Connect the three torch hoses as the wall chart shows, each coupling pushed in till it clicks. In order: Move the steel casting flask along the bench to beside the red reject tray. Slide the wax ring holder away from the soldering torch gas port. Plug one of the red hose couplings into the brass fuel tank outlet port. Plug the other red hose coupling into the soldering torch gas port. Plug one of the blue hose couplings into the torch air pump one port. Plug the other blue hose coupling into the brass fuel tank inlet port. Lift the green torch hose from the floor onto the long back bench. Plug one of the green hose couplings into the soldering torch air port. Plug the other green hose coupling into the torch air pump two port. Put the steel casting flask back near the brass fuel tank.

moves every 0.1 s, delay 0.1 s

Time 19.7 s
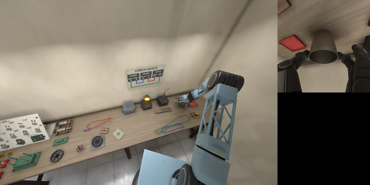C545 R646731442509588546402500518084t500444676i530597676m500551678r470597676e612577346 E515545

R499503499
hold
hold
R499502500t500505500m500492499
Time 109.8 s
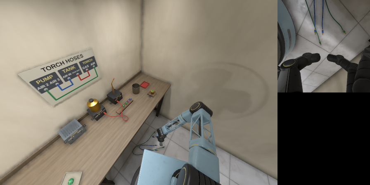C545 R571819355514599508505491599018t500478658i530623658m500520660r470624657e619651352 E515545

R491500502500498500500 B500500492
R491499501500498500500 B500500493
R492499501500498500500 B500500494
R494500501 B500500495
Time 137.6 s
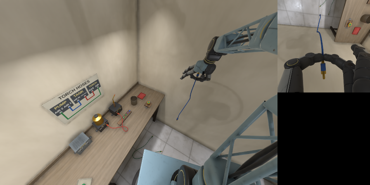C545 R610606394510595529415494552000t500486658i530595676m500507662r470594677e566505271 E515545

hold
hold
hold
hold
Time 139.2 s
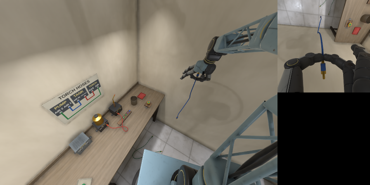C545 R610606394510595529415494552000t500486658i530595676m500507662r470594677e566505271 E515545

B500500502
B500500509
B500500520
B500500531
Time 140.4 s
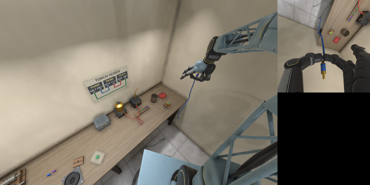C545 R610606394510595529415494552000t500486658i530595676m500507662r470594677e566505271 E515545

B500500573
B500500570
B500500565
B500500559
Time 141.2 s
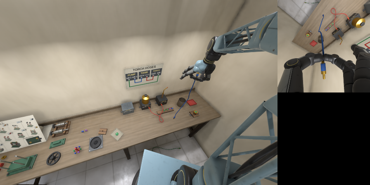C545 R610606394511595529415494552000t500486658i530595676m500507662r470594677e566505271 E515545

B500500510
R502500500
hold
hold
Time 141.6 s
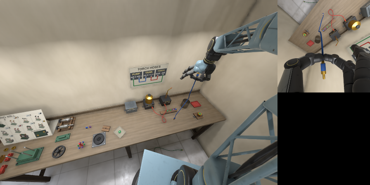C545 R610606394511595529415494552000t500486658i530595676m500507662r470594677e566505271 E515545

hold
hold
hold
hold
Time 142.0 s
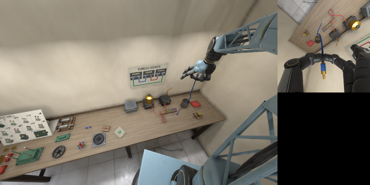C545 R611606394510595529415494552000t500486658i530595676m500507662r470594677e566505271 E515545

hold
hold
hold
hold
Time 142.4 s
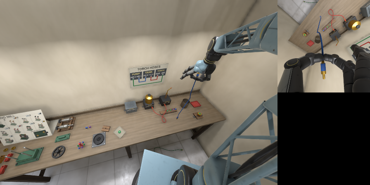C545 R611606394510595529415494552000t500486658i530595676m500507662r470594677e566505271 E515545

hold
hold
hold
hold
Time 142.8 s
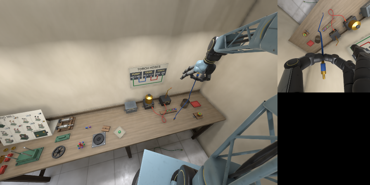C545 R610606394510595529415494552000t500486658i530595676m500507662r470594677e566505271 E515545

hold
hold
hold
hold
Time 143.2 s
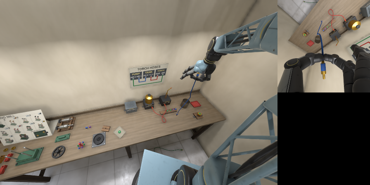C545 R610606394510595529415494552000t500486658i530595676m500507662r470594677e566505271 E515545

hold
hold
hold
hold
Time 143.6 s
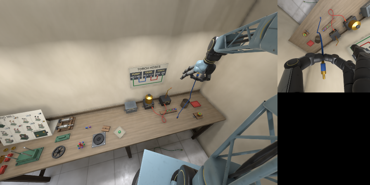C545 R610606394510595529415494552000t500486658i530595676m500507662r470594677e566505271 E515545

hold
hold
hold
hold
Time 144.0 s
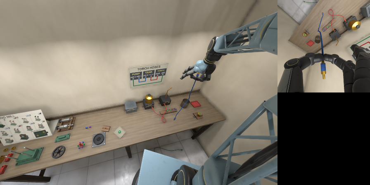C545 R610606394510595529415494552000t500486658i530595676m500507662r470594677e566505271 E515545

hold
hold
hold
hold
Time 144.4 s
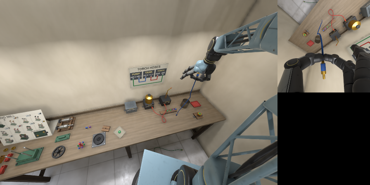C545 R610606394510595529415494552000t500486658i530595676m500507662r470594677e566505271 E515545

hold
hold
hold
hold
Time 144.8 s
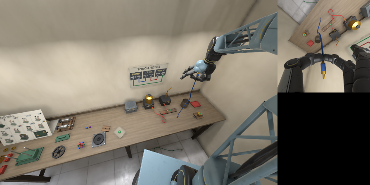C545 R610606394510595529415494552000t500486658i530595676m500507662r470594677e566505271 E515545

hold
hold
hold
hold
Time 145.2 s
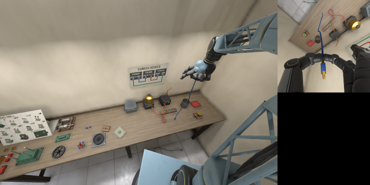C545 R610606394510595529415494552000t500486658i530595676m500507662r470594677e566505271 E515545

hold
hold
hold
hold
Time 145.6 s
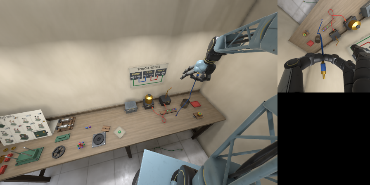C545 R610606394510595529415494552000t500486658i530595676m500507662r470594677e566505271 E515545

hold
hold
hold
hold
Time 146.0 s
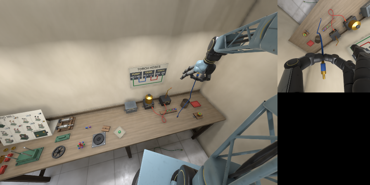C545 R610606394510595529415494552000t500486658i530595676m500507662r470594677e566505271 E515545

hold
hold
hold
hold
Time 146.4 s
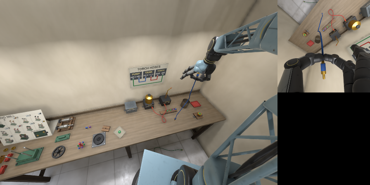C545 R610606394510595529415494552000t500486658i530595676m500507662r470594677e566505271 E515545

hold
hold
hold
hold
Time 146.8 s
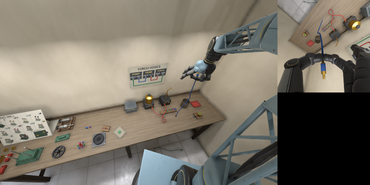C545 R610606394510595529415494552000t500486658i530595676m500507662r470594677e566505271 E515545

hold
hold
hold
hold
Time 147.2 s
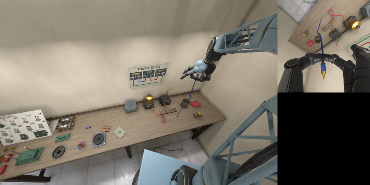C545 R610606394510595529415494552000t500486658i530595676m500507662r470594677e566505271 E515545

hold
hold
hold
hold
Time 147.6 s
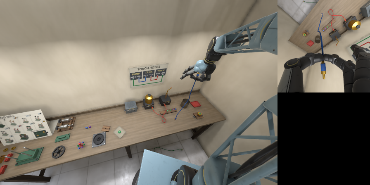C545 R610606394510595529415494552000t500486658i530595676m500507662r470594677e566505271 E515545

hold
hold
hold
hold
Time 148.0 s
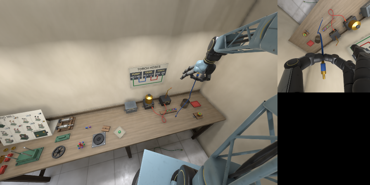C545 R610606394510595529415494552000t500486658i530595676m500507662r470594677e566505271 E515545

hold
hold
hold
hold
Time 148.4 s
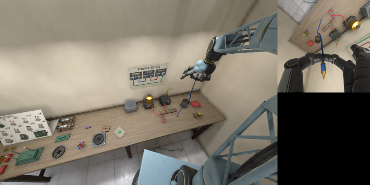C545 R610606394510595529415494552000t500486658i530595676m500507662r470594677e566505271 E515545

hold
hold
hold
hold
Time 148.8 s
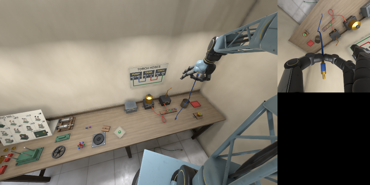C545 R610606394510595529415494552000t500486658i530595676m500507662r470594677e566505271 E515545

hold
hold
hold
hold
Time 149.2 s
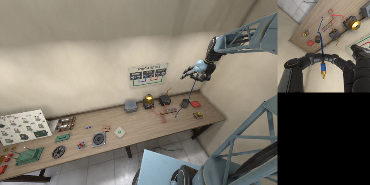C545 R610606394510595529415494552000t500486658i530595676m500507662r470594677e566505271 E515545

hold
hold
hold
hold
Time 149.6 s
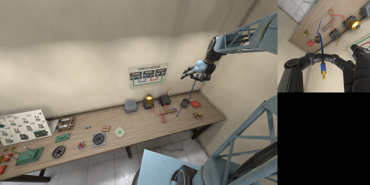C545 R610606394510595529415494552000t500486658i530595676m500507662r470594677e566505271 E515545

hold
hold
hold
hold
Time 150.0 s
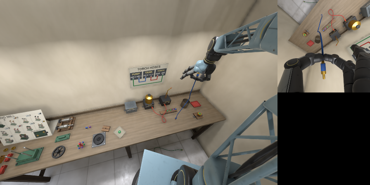C545 R610606394510595529415494552000t500486658i530595676m500507662r470594677e566505271 E515545

hold
hold
hold
hold
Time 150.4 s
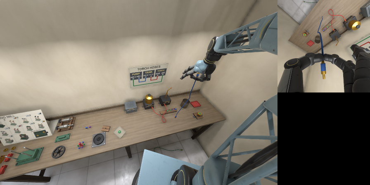C545 R610606394510595529415494552000t500486658i530595676m500507662r470594677e566505271 E515545

hold
hold
hold
hold
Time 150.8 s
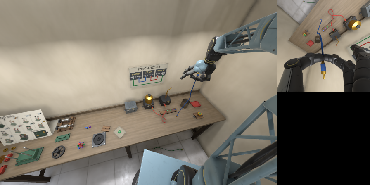C545 R610606394510595529415494552000t500486658i530595676m500507662r470594677e566505271 E515545

hold
hold
hold
hold
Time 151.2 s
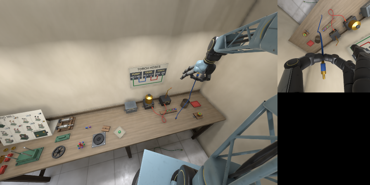C545 R610606394510595529415494552000t500486658i530595676m500507662r470594677e566505271 E515545

hold
hold
hold
hold
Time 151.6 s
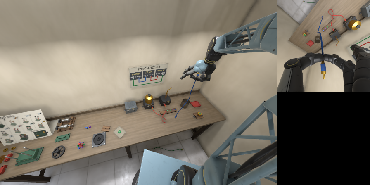C545 R610606394510595529415494552000t500486658i530595676m500507662r470594677e566505271 E515545

hold
hold
hold
hold
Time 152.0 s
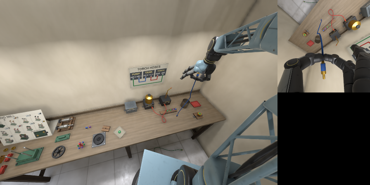C545 R610606394510595529415494552000t500486658i530595676m500507662r470594677e566505271 E515545

hold
hold
hold
hold
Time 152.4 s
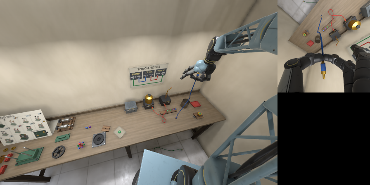C545 R610606394510595529415494552000t500486658i530595676m500507662r470594677e566505271 E515545

hold
hold
hold
hold
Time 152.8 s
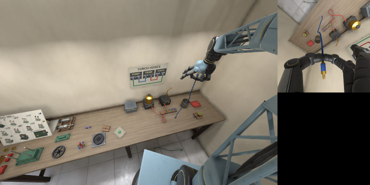C545 R610606394510595529415494552000t500486658i530595676m500507662r470594677e566505271 E515545

hold
hold
hold
hold
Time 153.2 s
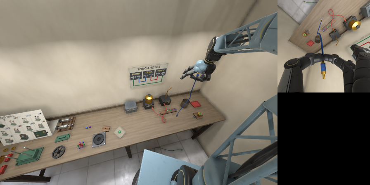C545 R610606394510595529415494552000t500486658i530595676m500507662r470594677e566505271 E515545

hold
hold
hold
hold
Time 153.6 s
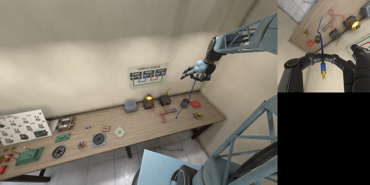C545 R610606394510595529415494552000t500486658i530595676m500507662r470594677e566505271 E515545

hold
hold
hold
hold
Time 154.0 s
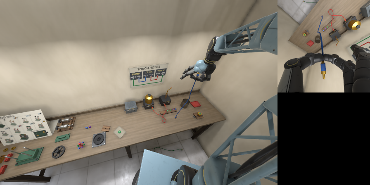C545 R610606394510595529415494552000t500486658i530595676m500507662r470594677e566505271 E515545

hold
hold
hold
hold
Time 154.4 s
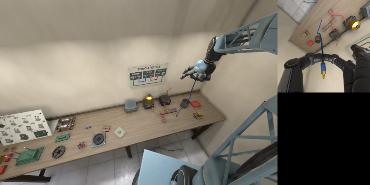C545 R610606394510595529415494552000t500486658i530595676m500507662r470594677e566505271 E515545

hold
hold
hold
hold
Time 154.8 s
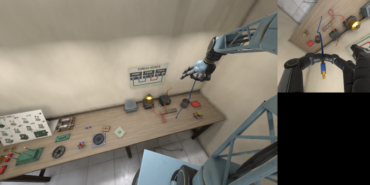C545 R610606394510595529415494552000t500486658i530595676m500507662r470594677e566505271 E515545

hold
hold
hold
hold
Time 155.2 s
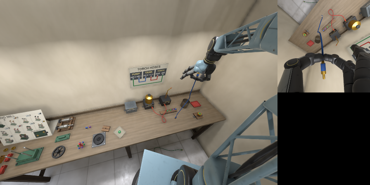C545 R610606394510595529415494552000t500486658i530595676m500507662r470594677e566505271 E515545

hold
hold
hold
hold
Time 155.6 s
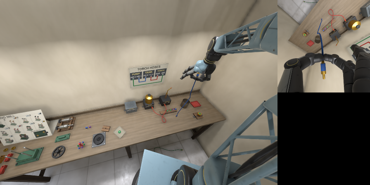C545 R610606394510595529415494552000t500486658i530595676m500507662r470594677e566505271 E515545

hold
hold
hold
hold
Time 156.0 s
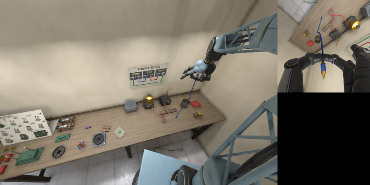C545 R610606394510595529415494552000t500486658i530595676m500507662r470594677e566505271 E515545

hold
hold
hold
hold
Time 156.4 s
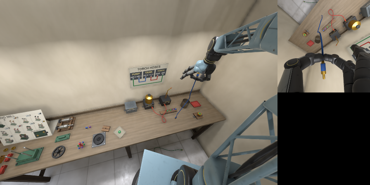C545 R610606394510595529415494552000t500486658i530595676m500507662r470594677e566505271 E515545

hold
hold
hold
hold
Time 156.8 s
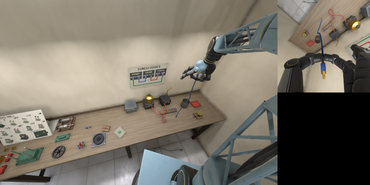C545 R610606394510595529415494552000t500486658i530595676m500507662r470594677e566505271 E515545

hold
hold
hold
hold
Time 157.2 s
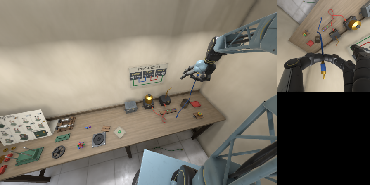C545 R610606394510595529415494552000t500486658i530595676m500507662r470594677e566505271 E515545

hold
hold
hold
hold
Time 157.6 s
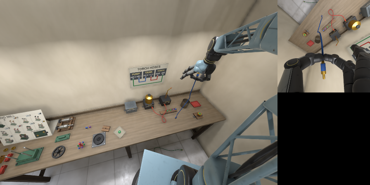C545 R610606394510595529415494552000t500486658i530595676m500507662r470594677e566505271 E515545

hold
hold
hold
hold
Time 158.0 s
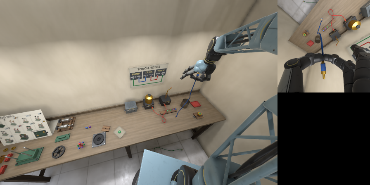C545 R610606394510595529415494552000t500486658i530595676m500507662r470594677e566505271 E515545

hold
hold
hold
hold
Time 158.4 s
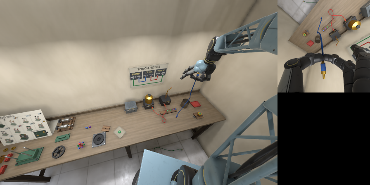C545 R610606394510595529415494552000t500486658i530595676m500507662r470594677e566505271 E515545

hold
R494500501
R486500502
R476500503
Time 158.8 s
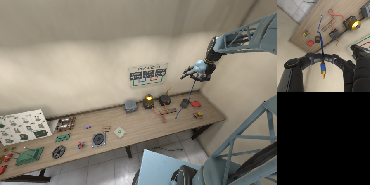C545 R610606394510595529415493552000t500486658i530595676m500507662r470594677e565505271 E515545

R469500504
R460500505500498500500
R452501507500497500500
R447501507500497500500
